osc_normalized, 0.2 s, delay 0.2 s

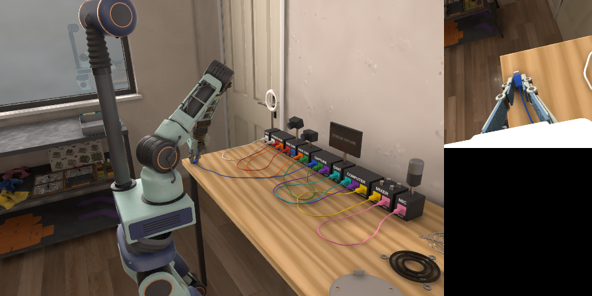R 319 521 24, -3 51 -86, 100 5 0, 19. Base. Camera -168 -969 685, 37 85 -36, 91 -42 -6

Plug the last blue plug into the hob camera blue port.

[0.000, 0.000, 0.000, 0.000, 0.000, 0.000, 0.99, 0.000, 0.000, 0.000]
